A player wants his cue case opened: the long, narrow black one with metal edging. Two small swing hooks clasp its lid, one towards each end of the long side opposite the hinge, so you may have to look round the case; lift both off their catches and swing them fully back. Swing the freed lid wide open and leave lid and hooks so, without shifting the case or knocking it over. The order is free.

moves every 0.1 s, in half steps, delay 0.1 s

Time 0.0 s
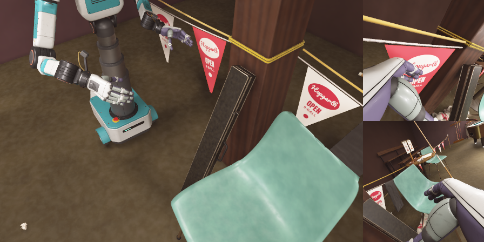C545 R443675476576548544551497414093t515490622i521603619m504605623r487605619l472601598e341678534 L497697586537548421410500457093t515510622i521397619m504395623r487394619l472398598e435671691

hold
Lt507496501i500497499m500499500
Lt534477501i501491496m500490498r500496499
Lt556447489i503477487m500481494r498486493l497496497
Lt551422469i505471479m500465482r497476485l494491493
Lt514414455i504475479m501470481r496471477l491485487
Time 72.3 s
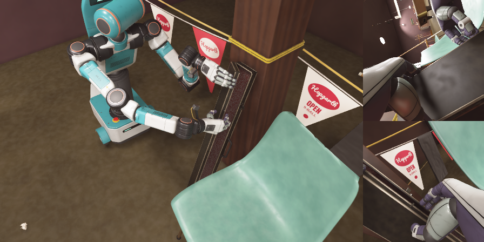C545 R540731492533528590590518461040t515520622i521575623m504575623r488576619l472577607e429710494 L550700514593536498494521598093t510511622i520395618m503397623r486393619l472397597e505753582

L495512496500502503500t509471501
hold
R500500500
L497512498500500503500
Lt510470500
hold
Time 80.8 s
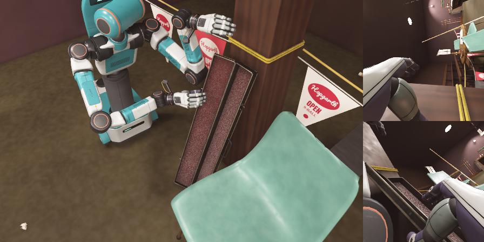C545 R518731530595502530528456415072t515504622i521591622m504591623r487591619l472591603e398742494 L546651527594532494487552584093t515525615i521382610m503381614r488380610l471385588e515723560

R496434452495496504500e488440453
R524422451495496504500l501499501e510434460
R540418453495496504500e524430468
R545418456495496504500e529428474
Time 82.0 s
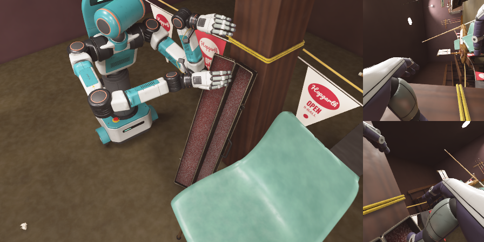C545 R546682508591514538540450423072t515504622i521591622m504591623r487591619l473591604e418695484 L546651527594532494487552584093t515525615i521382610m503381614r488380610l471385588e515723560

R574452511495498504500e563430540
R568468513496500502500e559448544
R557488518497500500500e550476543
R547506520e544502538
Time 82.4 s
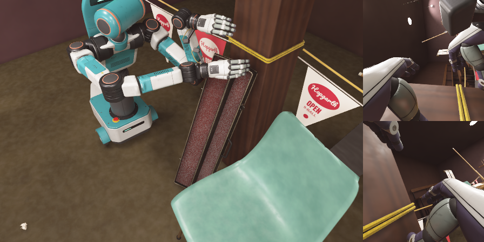C545 R562672510590516540542448426072t515504622i521591622m504591623r487591619l473591604e431684493 L546650527594532494487552584093t515525615i521382610m503381614r488380610l471385588e515723560

R538516519e536514532
R528516516e528516526
R516518512e515518516
R508520506e508518509
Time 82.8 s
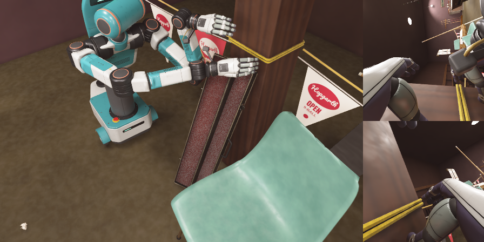C545 R569675514590517540543448426072t515504622i521591622m504591623r487591619l473591604e436687498 L546651527594532494487552584093t515525615i521382610m503381614r488380610l471385588e515723560

R503518502e500516503
R499514502e500512500
R499510502e500510500
R499510502e500510500
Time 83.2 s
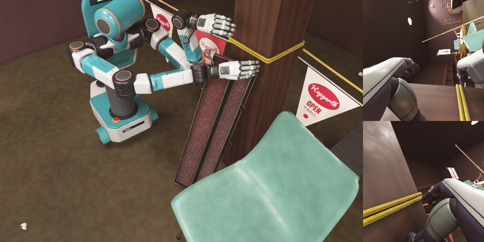C545 R570679515590517540542448426072t516504622i521591622m504591623r487591619l473591604e437690499 L546651527594532494487552584093t515525615i521382610m503381614r488380610l471385588e515723560

R500512500e500510500
R502512501t497498499e500510500
R500512503t495497499e502510501
R500512503t494496499e502510501
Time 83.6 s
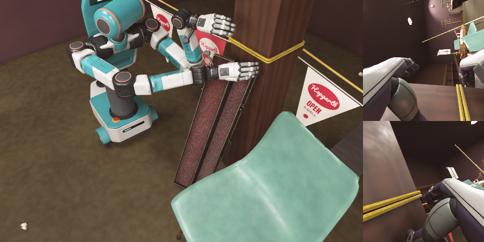C545 R570680514590517540542448426069t519507622i521591622m504591623r487591619l473591604e437691499 L546650527594532494487552584093t515525615i521382610m503381614r488380610l471385588e515723560

Rt492495499e502510501
Rt491493499
Rt489492499
Rt488492499
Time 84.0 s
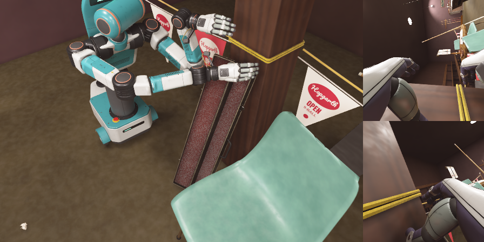C545 R570681514590517540543449426069t520507622i521591622m504591623r487591619l473591604e437692499 L546651527594532494487552584093t515525615i521382610m503381614r488380610l471385588e515723560

Rt488492499
hold
R500504500
hold
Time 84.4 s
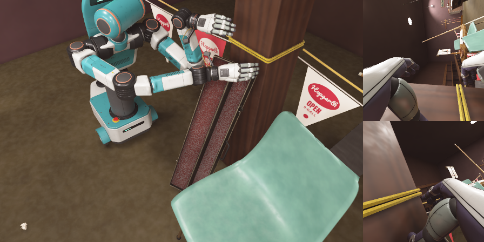C545 R570682515590517540543448426074t512502622i521591622m504591623r487591619l473591604e438692499 L546651527594532494487552584093t515525615i521382610m503381614r488380610l471385588e515723560

hold
Rt498499499
Rt500500499
R497494498
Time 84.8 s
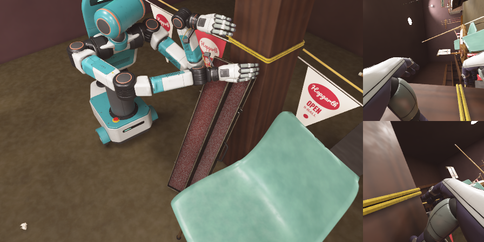C545 R570682515590517540542448426075t510501621i521591622m504591623r487591619l473591604e438693499 L546651527594532494487552584093t515525615i521382610m503381614r488380610l471385588e515723560

R491482496t501501500
R478470489t504502501
R463466480t505503501
R446468472t504498501i500504500m500503500r500504500l499504499
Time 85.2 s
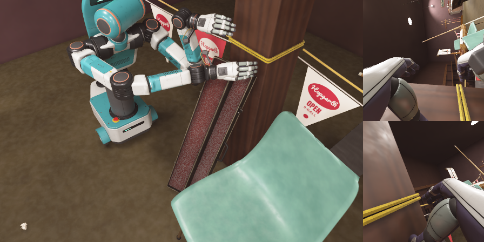C545 R565677512590517540542448426073t513503621i521591622m504591623r487591619l473591604e433688495 L546651527594532494487552584093t515525615i521382610m503381614r488380610l471385588e515723560

R432472464t502494501i500507499m500507500r500507500l499506497
R423478460t501490500i500509498m500510500r500509500l499508496
R421486459t500490500i500509497m500511500r500510500l500507496
R422492461r500505500e426478459
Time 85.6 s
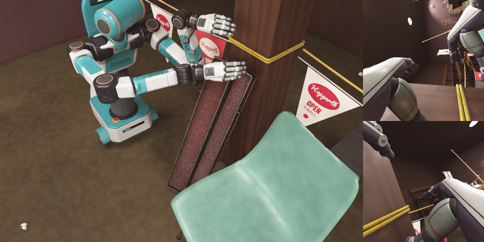C545 R549672503590517539542448426092t515494622i521600620m504601623r487601620l472599600e418684483 L546651527594532494487552584093t515525615i521382610m503381614r488380610l471385588e515723560

R426496465e425468466
R437498470r500502500e438468476
R455502476e452480484
R472502487
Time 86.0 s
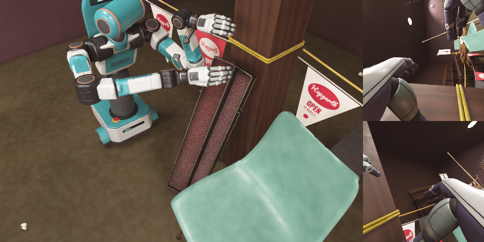C545 R536672496590517540542448426093t515490622i521603619m504605623r487605620l472601599e404678477 L546651527594532494487552584093t515525615i521382610m503381614r488380610l471385588e515723560

R488500496
hold
hold
hold
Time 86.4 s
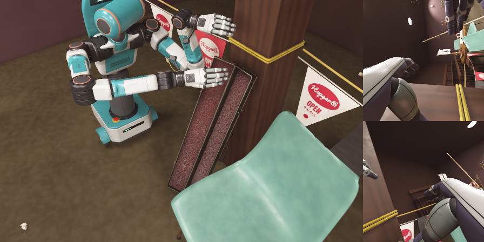C545 R534673495590517540542448426093t515490622i521603619m504605623r487606620l472601599e402678477 L546651527594532494487552584093t515525615i521382610m503381614r488380610l471385588e515723560

hold
hold
hold
hold
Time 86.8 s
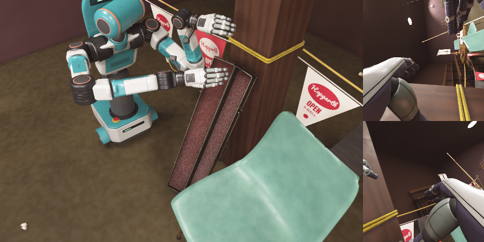C545 R534673495590517540542448426093t515490622i521603619m504605623r487606620l472601599e402678477 L546651527594532494487552584093t515525615i521382610m503381614r488380610l471385588e515723560

hold
hold
hold
hold
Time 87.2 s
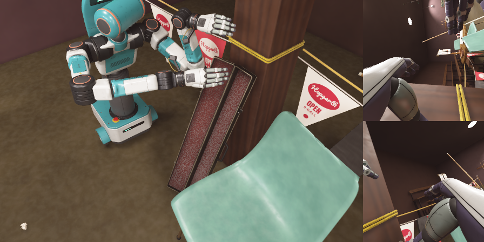C545 R534673495590517540542448426093t515490622i521603619m504605623r487606620l472601599e402678477 L546651527594532494487552584093t515525615i521382610m503381614r488380610l471385588e515723560

done
